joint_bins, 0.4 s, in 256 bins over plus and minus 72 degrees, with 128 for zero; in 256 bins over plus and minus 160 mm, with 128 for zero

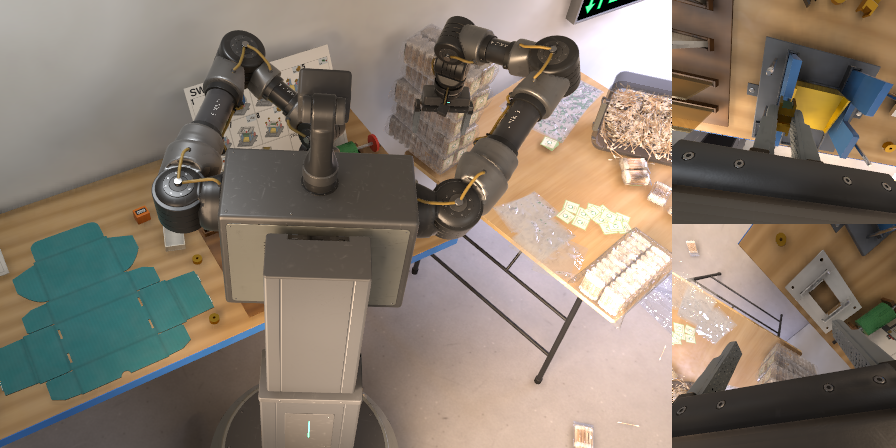R joints 117 39 -117 107 -75 18 155, 512 -304 252, 0 0 -100, 0 100 0, 110. L joints 99 -8 -109 123 -69 -3 68, 321 -1 123, 0 1 -100, 50 -87 -1, 16. Torso joints 745. Base. Camera -898 25 1557, 64 -4 -77, 0 -100 5

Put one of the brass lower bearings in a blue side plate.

128 128 128 128 128 128 128 255 127 128 127 127 128 127 127 1 128 128 128 128
